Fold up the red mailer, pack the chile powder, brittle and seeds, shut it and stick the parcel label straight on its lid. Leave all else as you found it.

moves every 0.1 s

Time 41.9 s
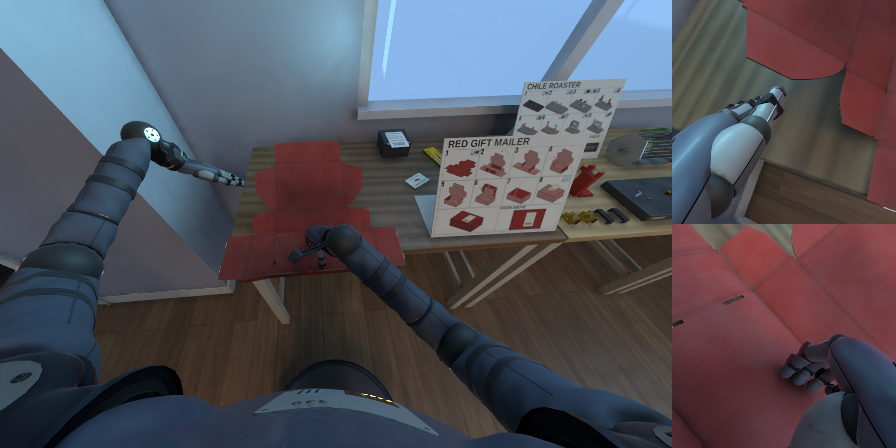C552 R483644338491600498458498591076t516501624i521591626m504593625r488593621l473591608e559621271 L406620371497595470437475426028t556397574i527359600m505346602r483355597l460377585e386582293 E505552

Rm500496502 L500503503
hold
Li500498497
Rt500503500
Rm501495502 Li500497497
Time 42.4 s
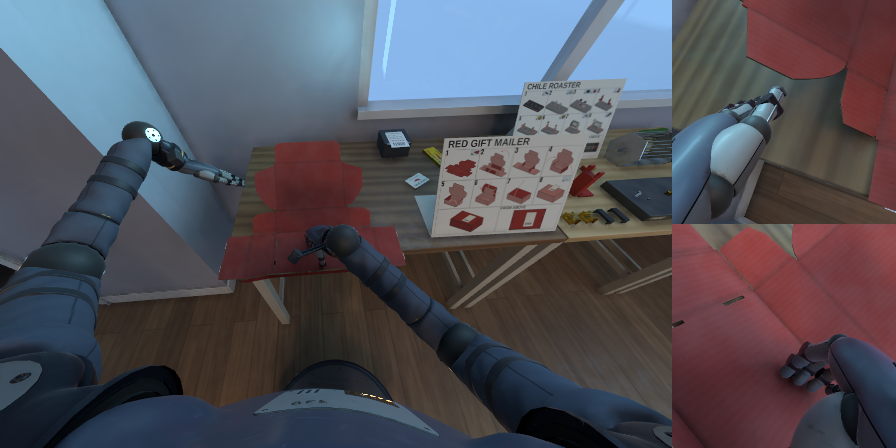C552 R483644338491600498458498591076t515501624i521591626m504593625r488593621l473592608e559621271 L406621372497596470437476426028t556397574i526359600m504346602r483355597l460377585e386582293 E505552

Lt504502502i500499499m500501501
Lt519521513i498508508m500507507r500503503
Lt520550531i496523519m500520516r502511510l502503504
Lt497578545i495532523m499532519r503519516l506509510
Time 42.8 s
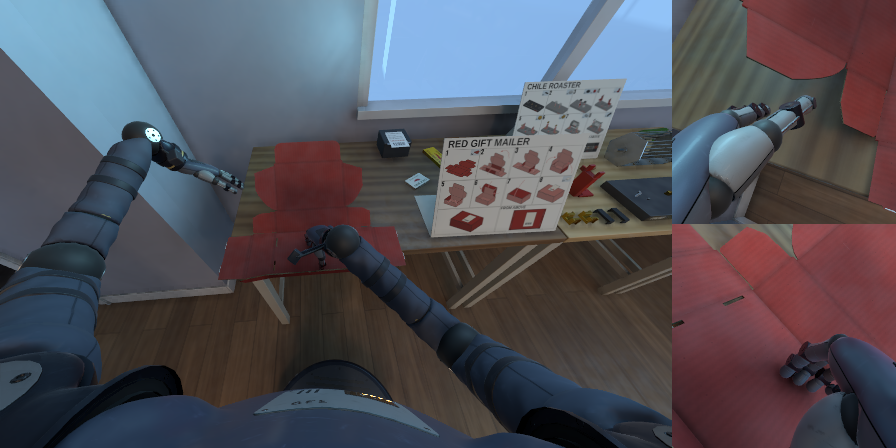C552 R483644338491600499458498591076t515501624i521591626m504593625r488593621l473592608e559622271 L406621372497596470437476426045t576426594i524372612m505359613r484362603l461379587e386582293 E505552

Rt500504501m501494502 Lt454591538i497524515m499533515r504526518l510516515
Lt442572521i498514508m500524509r503527515l509512511
Lt459542504i499507503m500515503l505507505
Lt484519497m500509501r501511504l503505504
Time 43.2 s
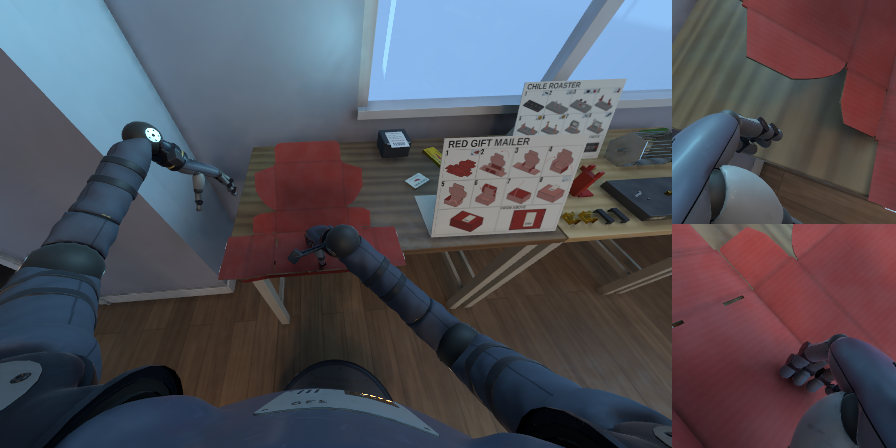C552 R483644338491600498458498591076t515501625i521591626m504593625r488593621l473592608e559621271 L406621372497595470437476426096t522508625i521392623m504390625r487391621l471394601e386582293 E505552

Rt500504500 Lt491507498i500502501
Rm501493502 Lt493500500i500502501m500503500
R500508497 L501502501499496500500t495490501i500510501m500510500r500509500l501506504
R499498497t500504500 L504504499497491500500t499489501i500512501m500513500r500512500l501508504
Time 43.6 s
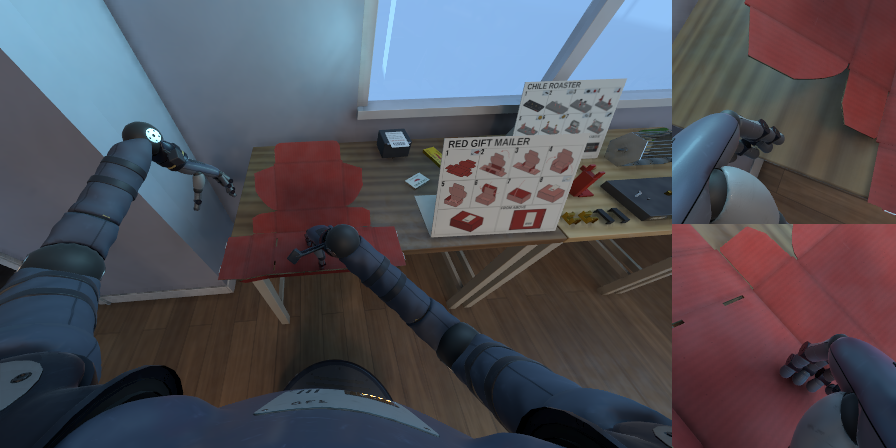C552 R483644337492600498458499591073t515504625i521591626m504593626r488593621l473592608e559621270 L407621371499595469440475424093t515508624i521400625m504399625r488398622l472399604e386582293 E505552

R499490499496495499500t500501500 L506506497496488500500t500487500i500513500m500512500r500512500
R500484502498489499500t500498500m501494500 L507505496496487500500t500491500i500512500m500512500r500512500l500506503
R503485505500485499500t500497500m500503499 L507504496496487501500i500513500m500512500r500512500l500508503
R504493505501483499500m499505498 L508505496496487501500i500513500m500512500r500512500l500515503
